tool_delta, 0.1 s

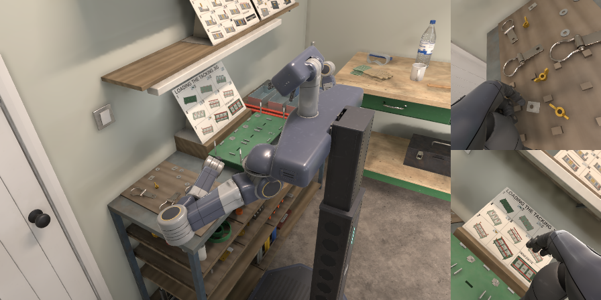R 210 727 1497, -46 88 16, -83 -48 28, 96, tips 15 -12 123, 21 106 124, 4 106 125, -13 107 122, -28 104 102. L -168 973 1017, 16 98 -6, 93 -17 -33, 51, tips 15 -2 124, 15 -92 125, 6 -44 74, -10 -40 66, -21 -39 59. Base. Camera 1038, -4 57 82, 100 7 0

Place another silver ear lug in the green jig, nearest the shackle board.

R500500500500500500500 L499500503t500500500i500500500m500500500r500500499l500499500 B500500500
